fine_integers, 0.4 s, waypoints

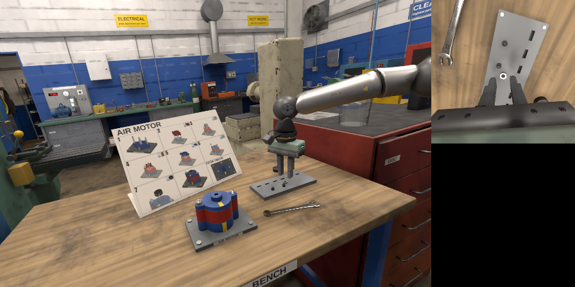R 324 -481 54, 0 0 -100, 54 -84 0, 24. Base. Camera 623 102 377, -11 -95 -29, -98 15 -11
32357,-48108,5404,30104,8852,21,2408,0,0,0

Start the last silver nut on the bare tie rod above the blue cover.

32400,-48044,2757,30117,8796,12,2408,-5,-2,0
